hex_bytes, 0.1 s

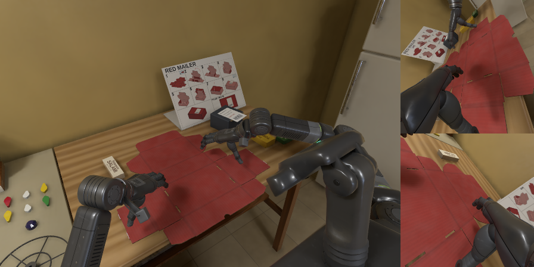R 68 607 720, -11 99 6, -89 -12 44, 96, tips 15 -33 110, 21 126 110, 4 127 111, -13 127 108, -30 122 87. L -163 585 476, -4 98 18, -55 13 -83, 96, tips 15 29 113, 21 -122 114, 4 -123 115, -13 -123 111, -29 -118 91. Base. Camera 1496, -1 57 82, 100 2 0

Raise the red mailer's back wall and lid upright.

8028008118008008000008008008008008008008008008008008008008008008007FC80D82F800800800000800800800800800800800800800800800800800800800800800800
